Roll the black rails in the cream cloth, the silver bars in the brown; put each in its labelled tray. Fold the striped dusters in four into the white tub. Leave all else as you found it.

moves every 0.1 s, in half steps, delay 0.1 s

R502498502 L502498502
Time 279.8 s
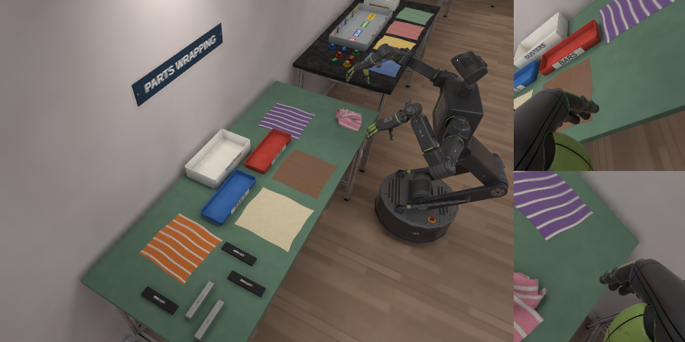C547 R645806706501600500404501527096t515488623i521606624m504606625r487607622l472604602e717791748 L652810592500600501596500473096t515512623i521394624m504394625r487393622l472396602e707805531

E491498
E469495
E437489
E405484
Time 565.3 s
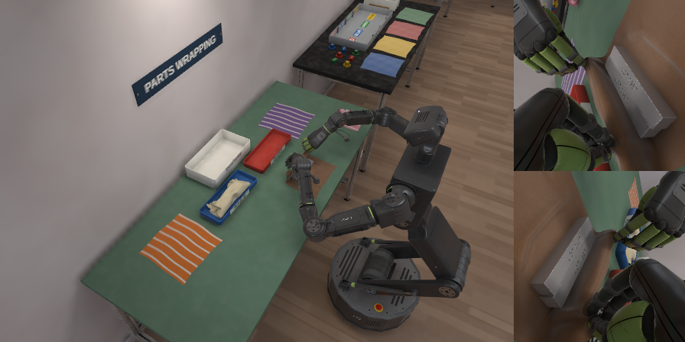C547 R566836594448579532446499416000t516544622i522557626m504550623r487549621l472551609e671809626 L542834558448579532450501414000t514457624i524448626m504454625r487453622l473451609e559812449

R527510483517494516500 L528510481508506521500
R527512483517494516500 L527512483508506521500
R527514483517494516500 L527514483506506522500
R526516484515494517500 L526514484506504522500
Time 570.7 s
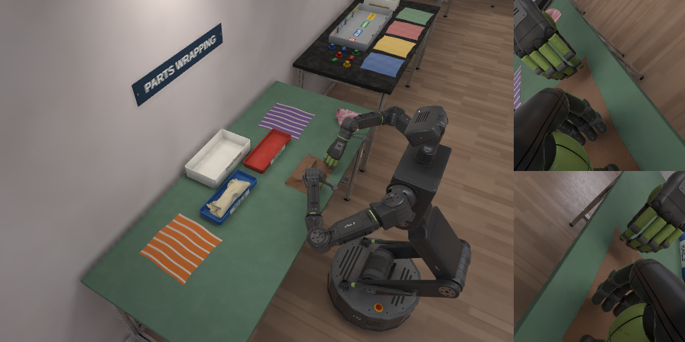C547 R599847576491599506449500414035t515522624i521572625m504572625r487573622l473574609e679809628 L571845535491599505447500415035t515478624i521428625m504428626r488428621l472425609e560812440

R506508494492502486500 L507508496492498486500
L506504499
R503498498499500498500 L503500498499500498500
hold
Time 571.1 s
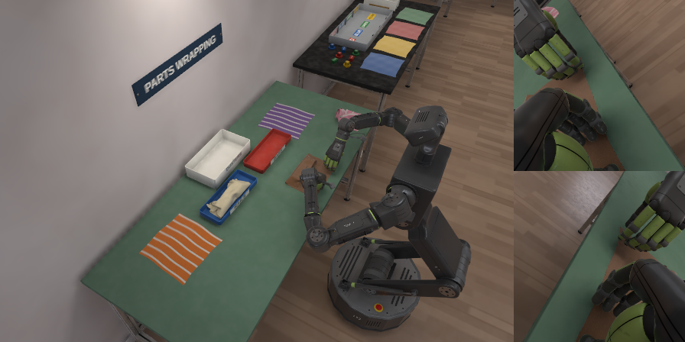C547 R600849575500600500448500415035t515522624i521572625m504572625r487573622l473574609e677810627 L573847535500600500448500415035t515478624i521428625m504428626r488428621l472425609e560813442

hold
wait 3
L500500500
hold
hold
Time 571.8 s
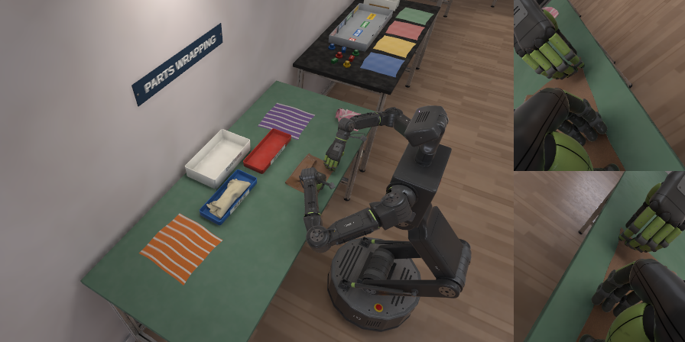C547 R600849575500600500448500415035t515522624i521572625m504572625r487573622l473574609e677810627 L573847535500600500448500415035t515478624i521428625m504428626r488428621l472425609e560813442

hold
R498502501500504500500 L499502498500496500500
R497504502500508500500 L497504499500492500500
R494508506502512499500 L494506501500488500500
R492508507502514499500e503496501 L492506502500486500500e499496494
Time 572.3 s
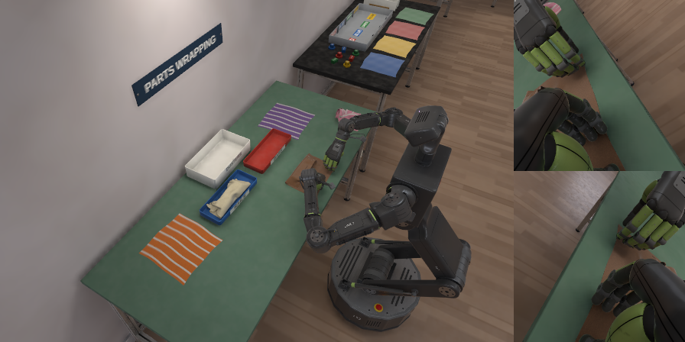C547 R599850576500600500444500417035t515522624i521572625m504572625r487573622l473574609e677810627 L572848535500600500451500413035t515478624i521428625m504428626r488428621l472425609e561813442

R493506504500512500500e501496502 L494506501501488502500
R497504502501508502500 L497504502501492502500
L500502500500496500500
R502500499500502500500
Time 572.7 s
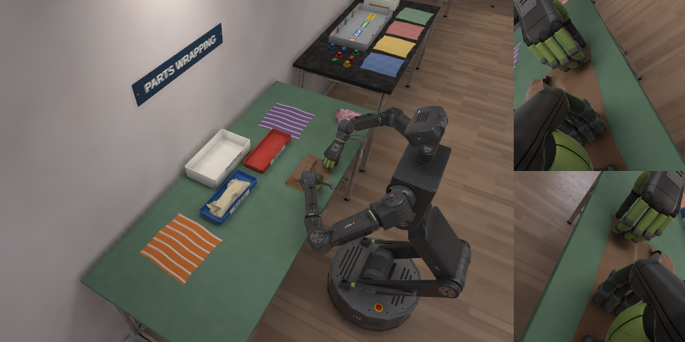C547 R598851577500600501438501421035t515522624i521572625m504572625r487573622l473574609e678810628 L571850535500600500458500409035t515478624i521428625m504428626r488428621l472425609e561813440

hold
hold
hold
R499500498 L502502499
R499504498 L502504499
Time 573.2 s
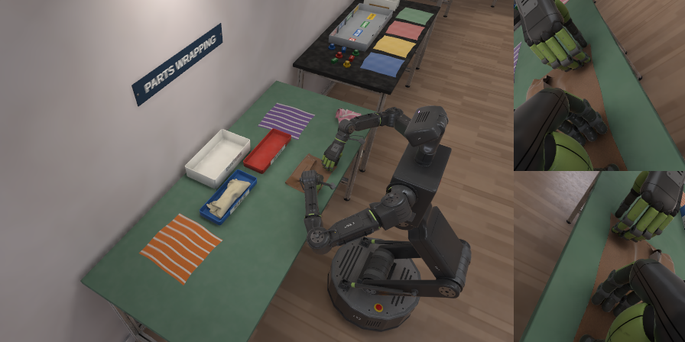C547 R598852577501600501438501422035t515522624i521572625m504572625r487573622l473574609e678810628 L571850535500600500458500409035t515478624i521428625m504428626r488428621l472425609e561813440

R502506499 L500506500
R503506501 L500506500
R503508501 L502508499m500499500
Rm500501501
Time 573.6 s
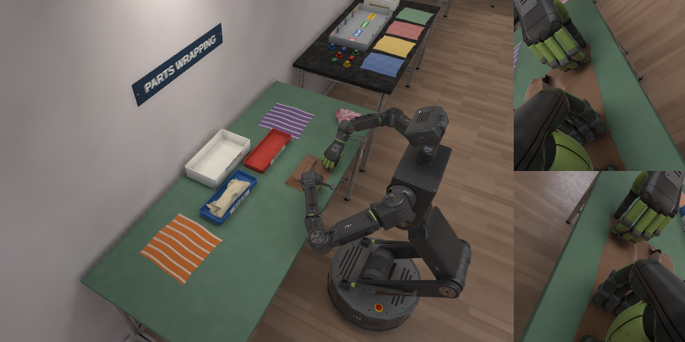C547 R598852577500600501438500422035t515522624i521572625m504572625r487573622l473574609e678810627 L571850536500600501458500409035t515479624i521428625m504429625r488428621l472425609e561814440

R502506499t500500501
hold
Ri500501501
Lm500498500
hold
Li500499501
R503508501 Lt500499500
Rt500506500i500494500m500495500r500494500l500496500 Lt500495500i500504500m500504500r500504500l500506500
R501506497 L501508502i500505500
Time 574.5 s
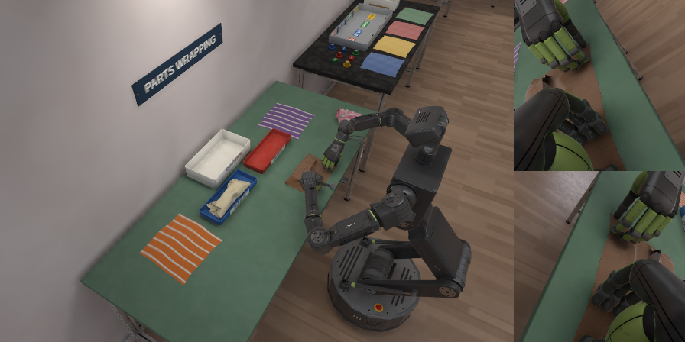C547 R597852577500600501438501422035t515522625i521572626m504572625r487573622l473574609e678810627 L571850536500600501458500409036t515479624i521429625m504427625r488428621l472425609e561814441

Rt500507500i500493500m500494500l500495500 L501506502i500505500m500505500r500504500l500506500
R499508498t500506500i500493500m500494500r500494500l500495500 L501506502t500496500i500505500m500505500r500504500l500505500
R501506497t500506500i500492500m500495500r500494500l500495500 L503508501t500496500i500506500m500505500r500504500l500505500
R501506497t500506499i500492499m500494499r500494500l500495500 L503506501t500496500i500506500m500505500r500504500l500505500
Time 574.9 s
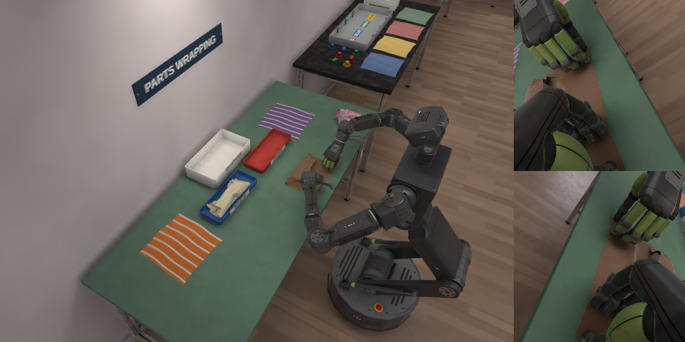C547 R597852576500600500438500422023t515528625i521567626m504565626r487566622l472569609e677810627 L571850536500600501458501409027t515474624i521433626m504432625r488432621l472432609e561814441

R501508497500500500500t500506500i500491499m500494500r500494500l500495500 L503508501t500496500i500506500m500505500r500504500l500505500
R502508499t500505500i500491499m500495500r500494500l500495500 Lt500496500i500507499m500505500r500504500l500505500
R502506499500500500500t500504500i500492499m500495500r500494500l500495500 L502508499500500500500t500496500i500505499m500505500r500504500l500504500
Rt500506500i500490499m500495500r500494500l500494500 L502508499t500496500i500502499m500505500r500504500l500504500
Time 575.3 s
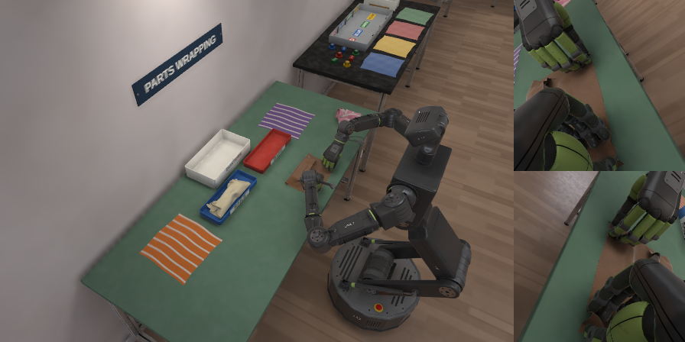C547 R596852575499600500438499422010t515535625i521561627m504558625r487558622l472563609e677810627 L571850537500600501458501409017t515470624i521437626m504439625r488438621l472439609e561814442

R501506497500500500500t500506500i500490499m500495500r500494500l500494500 L502506499500500500500t500496500m500505500r500504500l500504500
R501506497498500501500t500506500i500493499m500495500r500494500l500494500 L502506503502500499500t500495500m500505500r500504500l500504500
R500506496t500507499i500493498m500494499r500494499l500494500 Lt500495500m500505500r500504500l500505500
R498508497498500501500t500503499m500494499l500494500 L504508502502500499500t500495500i500499500m500505500r500504500l500505500
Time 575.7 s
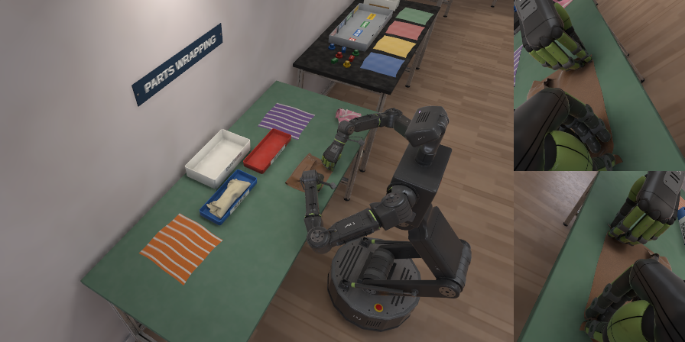C547 R596851575499600499437498422000t515538625i521553626m504553626r487551622l472556609e677811627 L572850538501600502458502409008t515466624i521439625m504445625r488442621l472443609e561814442

Rt501507498m500498499l501495500 L504506502t500495500m500505500r500504500l500505500
R501506497497498499500t502514495i499492497m501497498 L503506501502500499500t500495500m500505500r500505500l500505500
Rt502521492i498489496m501496497 Lt500495500i500499500m500505500r500505500l500503500
Rt502523491i498488495m501494497 L502508499t500494500r500505500
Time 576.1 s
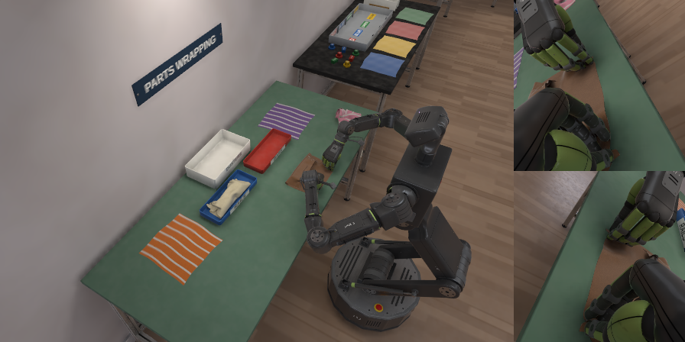C547 R596851574498600498438497422000t514538626i522551626m504551626r487547621l472549610e677811627 L572850539501600503458503409001t515461625i521438625m504450626r488447622l472449609e561815442

Rt502522492 Lt500495499m500502499r500501500l500499500
R502506499 L501508497t501491497i500503500m501503498l500498500
R502506499500500500500 Lt502485494i500507498m501506497r500499500
Lt502481492i499509497m501507496
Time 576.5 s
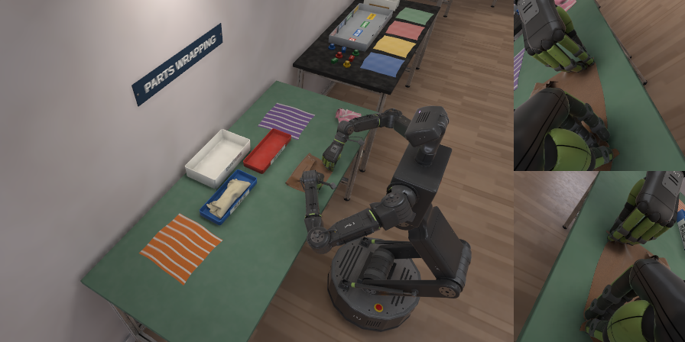C547 R596851574498600498438497422000t515539625i522551626m504552626r487547621l473549610e677811627 L572850539501600504458504409000t515458625i521438625m504451626r488451622l472450609e561815442

Rm500494497 Lt501484493r500501500
hold
hold
R500498500499500498500 L497496499496500498500
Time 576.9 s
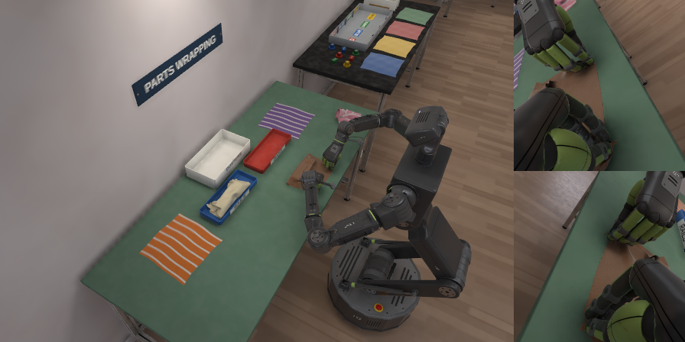C547 R595851574498600498438497422000t514539625i522551626m504552626r487547621l473549610e677811627 L572850539501600504458504409000t516453623i520441624m504452625r488451622l472449609e561815442

R497490502498498497500 L493486504495502496500
R489476505497496495500 L489472509495504496500t500489495
R487466506496494493500 L486462508494504494500
R486460508496496493500 L486458508496504493500
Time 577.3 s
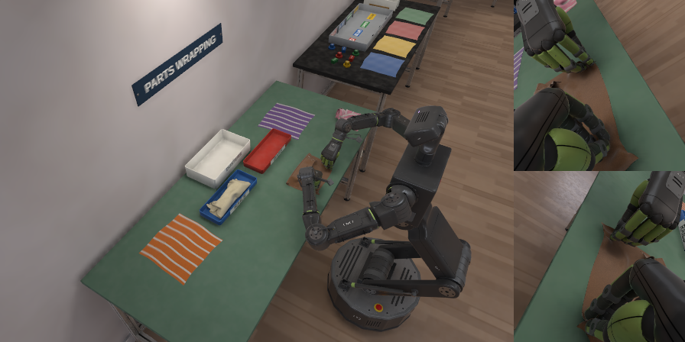C547 R594848575501600496439497421000t514539625i522551626m504552626r487547621l473549610e674810627 L570846540504600500457502410000t516449622i520440624m504456623r488451622l472449609e560813445

R485458509497496495500 L486458511497506495500i500507498m500502500
R483460510499496494500 L481462511495506496500
R479464512499496494500 L479466512495504496500m500498500r500498500l500498500
R474466516499496494500 L476468514497504495500
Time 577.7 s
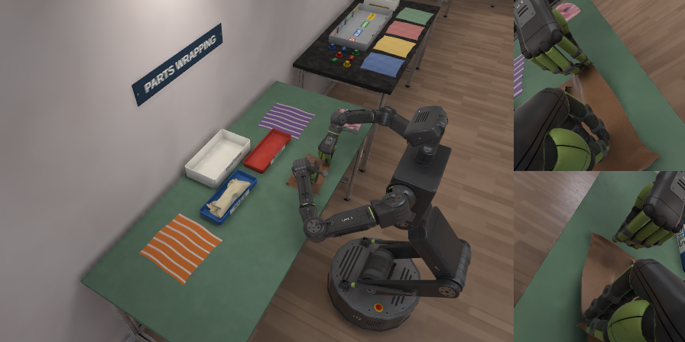C547 R590840578506600494442499419000t514540625i522551626m504552626r487547621l473549610e668807626 L566838542508600497453501412000t516449622i521440625m504457624r488451622l472449609e558810451

R472470515497494495500 L473470517497504495500t500495498i500505499m500497500
R470474516497494495500 L469476519494504494500t499504501i500501500m500496501
R469480519497496495500 L467480520494504494500t499505501i500500501
R467484520497496495500 L466484521497504495500i500501500
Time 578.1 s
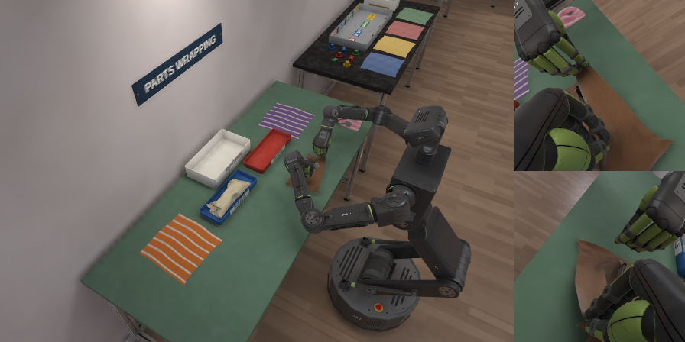C547 R583834581511599492445499416000t514540625i522551626m504552626r487547621l473549610e660804624 L560832546513599493451500413000t517450622i521439625m504454623r488449622l472447609e556806459

R467486520499496494500 L467488520498504497500i500501500
R474490516500496496500 L474492516498504497500
R483494510499498498500 L483494510t498502501
R491496505 L493496504
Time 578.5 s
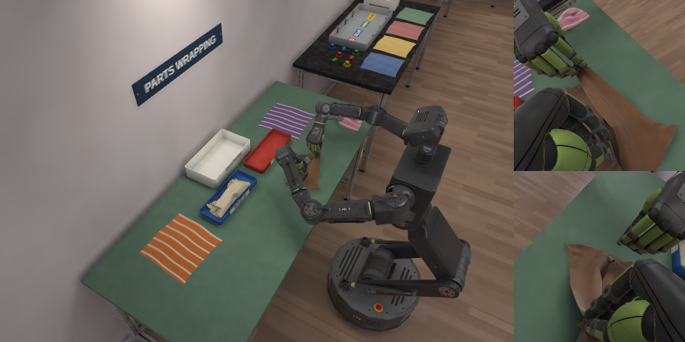C547 R577832586515598490448500415000t514540625i522551626m504552626r487547621l473549610e652802621 L553831550516598490448500415000t517452622i521439625m504453623r488449622l472447609e556803468

Li500501499
hold
hold
L510502497499500503500m500497501r500499500
